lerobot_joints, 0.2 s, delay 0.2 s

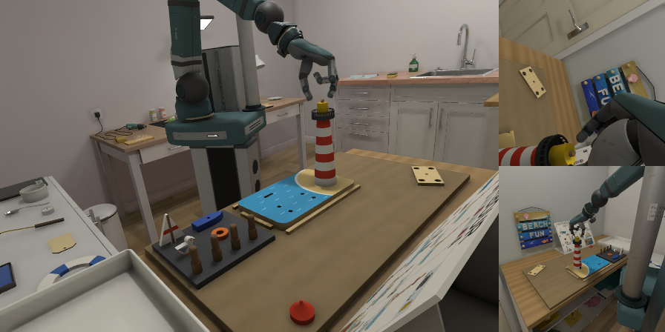R joints -70 2 122 11 -29, 233 470 1130, 34 8 -94, -5 100 7, 21, tips 15 21 125, 15 71 126, 6 44 74. Torso joints 670. Base. Camera 1003 603 1239, -86 -39 -34, -37 92 -12
{"j1.pos": -70.2, "j2.pos": 1.7, "j3.pos": 122.4, "j4.pos": 11.0, "j5.pos": -28.9, "grip.pos": 22, "thumb_x.pos": 15.0, "thumb_y.pos": 21.3, "thumb_z.pos": 124.7, "index_x.pos": 15.1, "index_y.pos": 71.2, "index_z.pos": 125.5, "middle_x.pos": 5.8, "middle_y.pos": 43.5, "middle_z.pos": 74.2, "t1.pos": 669.6, "forward.pos": 0.0, "left.pos": 0.0, "turn_left.pos": 0.0}

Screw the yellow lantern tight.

{"j1.pos": -70.7, "j2.pos": 3.0, "j3.pos": 124.6, "j4.pos": 5.2, "j5.pos": -44.3, "grip.pos": 22, "thumb_x.pos": 15.2, "thumb_y.pos": 22.2, "thumb_z.pos": 124.3, "index_x.pos": 14.9, "index_y.pos": 72.0, "index_z.pos": 125.6, "middle_x.pos": 5.5, "middle_y.pos": 43.5, "middle_z.pos": 74.4, "t1.pos": 669.6, "forward.pos": 0.1, "left.pos": 0.0, "turn_left.pos": 0.0}
